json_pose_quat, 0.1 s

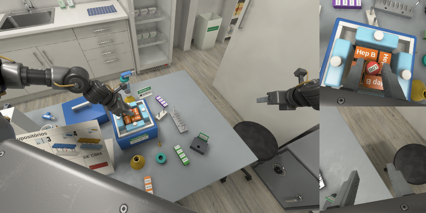R 647 -279 304, 54 20 -81, 35 -94 0, 50. L 481 307 183, 34 -39 -86, -75 -66 0, 32. Base. Head 19 52. Camera 121 25 771, 58 20 -79, 32 -95 0
{"right": {"position": [0.647, -0.279, 0.304], "rotation": [0.055, -0.937, -0.168, -0.300], "gripper": 0.050}, "left": {"position": [0.481, 0.307, 0.183], "rotation": [0.110, 0.878, -0.398, 0.244], "gripper": 0.032}, "base": [0.000, 0.000, 0.000], "head": [0.330, 0.908]}

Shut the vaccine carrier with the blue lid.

{"left": {"position": [0.481, 0.308, 0.202]}}
